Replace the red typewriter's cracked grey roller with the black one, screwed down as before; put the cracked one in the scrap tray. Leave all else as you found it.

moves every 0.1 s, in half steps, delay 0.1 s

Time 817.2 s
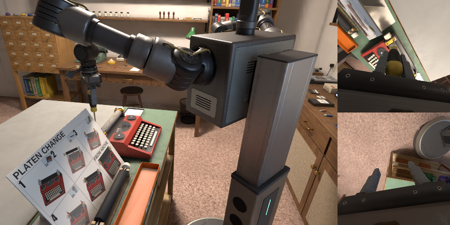C526 R571607593500600500529500404070e628518587 L420599479499600500440500580029e421509422

L499504499501406499500
L500504497501384499500e496510496
L501504499501380499500e500502500
L501504499500378500500
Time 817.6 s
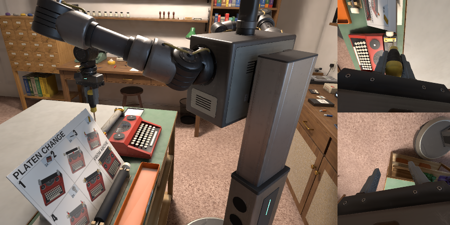C526 R571607593500600500529500404070e628518587 L419599479499600500404499529029e421511421

L500504500500378500500
L500504500500378497500e496512498
L500504500501378499500
L501504499501380499500
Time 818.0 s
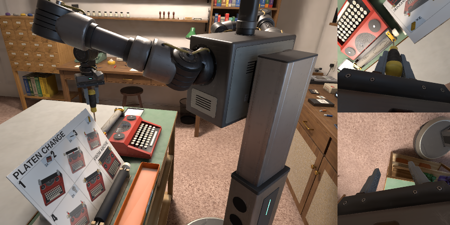C526 R571607593500600500529500404070e628518587 L419599479500600499424499436029e420512421

L501504499501380499500e497510497
L501504499501380499500
L501504499500378500500e499502499
L500504500499378499500
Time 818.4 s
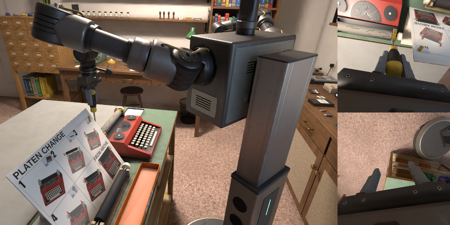C526 R571607593500600500529500404070e628518587 L420599479500600500500500400029e420514420

L500504500500380497500e499504499
L501504499501380499500e503492497
L501504499501378499500
L501504499500378500500e500502500
